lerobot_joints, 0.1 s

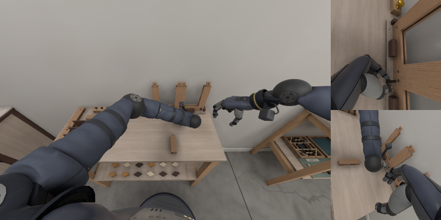R joints 111 61 -111 117 101 -46 -5, 480 -171 232, 0 0 -100, 54 84 0, 56, tips 15 11 125, 23 82 126, 6 82 125, -10 40 66, -22 39 59. L joints 77 -2 -117 67 -138 80 50, 654 17 39, 91 -10 -40, 18 -78 61, 2, tips 15 -34 124, 16 -58 126, 6 -45 63, -10 -43 56, -22 -42 51. Torso joints 766. Base. Head 12 47. Camera 128 17 617, 67 14 -73, 21 -98 0
{"right_j1.pos": 111.0, "right_j2.pos": 60.9, "right_j3.pos": -111.4, "right_j4.pos": 117.0, "right_j5.pos": 100.9, "right_j6.pos": -45.9, "right_j7.pos": -5.3, "right_grip.pos": 58, "right_thumb_x.pos": 15.1, "right_thumb_y.pos": 11.3, "right_thumb_z.pos": 124.7, "right_index_x.pos": 23.4, "right_index_y.pos": 82.0, "right_index_z.pos": 125.6, "right_middle_x.pos": 6.5, "right_middle_y.pos": 82.3, "right_middle_z.pos": 125.4, "right_ring_x.pos": -9.8, "right_ring_y.pos": 39.9, "right_ring_z.pos": 65.8, "right_little_x.pos": -21.6, "right_little_y.pos": 39.5, "right_little_z.pos": 59.3, "left_j1.pos": 77.0, "left_j2.pos": -1.5, "left_j3.pos": -116.9, "left_j4.pos": 67.1, "left_j5.pos": -138.4, "left_j6.pos": 79.7, "left_j7.pos": 50.1, "left_grip.pos": 2, "left_thumb_x.pos": 15.4, "left_thumb_y.pos": -34.1, "left_thumb_z.pos": 124.0, "left_index_x.pos": 15.8, "left_index_y.pos": -57.7, "left_index_z.pos": 125.8, "left_middle_x.pos": 6.1, "left_middle_y.pos": -44.9, "left_middle_z.pos": 63.3, "left_ring_x.pos": -9.7, "left_ring_y.pos": -42.7, "left_ring_z.pos": 56.4, "left_little_x.pos": -21.9, "left_little_y.pos": -41.6, "left_little_z.pos": 51.1, "t1.pos": 765.6, "forward.pos": 0.0, "left.pos": 0.0, "turn_left.pos": 0.0, "pan.pos": 12.0, "tilt.pos": 47.0}

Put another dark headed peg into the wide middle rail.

{"right_j1.pos": 111.0, "right_j2.pos": 60.9, "right_j3.pos": -111.4, "right_j4.pos": 117.0, "right_j5.pos": 100.9, "right_j6.pos": -46.0, "right_j7.pos": -5.3, "right_grip.pos": 59, "right_thumb_x.pos": 15.2, "right_thumb_y.pos": 10.8, "right_thumb_z.pos": 124.7, "right_index_x.pos": 23.4, "right_index_y.pos": 82.4, "right_index_z.pos": 125.6, "right_middle_x.pos": 6.5, "right_middle_y.pos": 82.6, "right_middle_z.pos": 125.4, "right_ring_x.pos": -9.9, "right_ring_y.pos": 40.0, "right_ring_z.pos": 65.6, "right_little_x.pos": -21.4, "right_little_y.pos": 39.3, "right_little_z.pos": 58.8, "left_j1.pos": 77.0, "left_j2.pos": -1.2, "left_j3.pos": -116.7, "left_j4.pos": 67.3, "left_j5.pos": -138.5, "left_j6.pos": 79.6, "left_j7.pos": 50.1, "left_grip.pos": 0, "left_thumb_x.pos": 16.4, "left_thumb_y.pos": -38.3, "left_thumb_z.pos": 123.1, "left_index_x.pos": 16.4, "left_index_y.pos": -54.5, "left_index_z.pos": 124.7, "left_middle_x.pos": 6.1, "left_middle_y.pos": -43.9, "left_middle_z.pos": 65.9, "left_ring_x.pos": -9.7, "left_ring_y.pos": -42.2, "left_ring_z.pos": 57.9, "left_little_x.pos": -20.9, "left_little_y.pos": -40.6, "left_little_z.pos": 53.2, "t1.pos": 765.3, "forward.pos": 0.0, "left.pos": 0.0, "turn_left.pos": 0.0, "pan.pos": 12.1, "tilt.pos": 47.0}
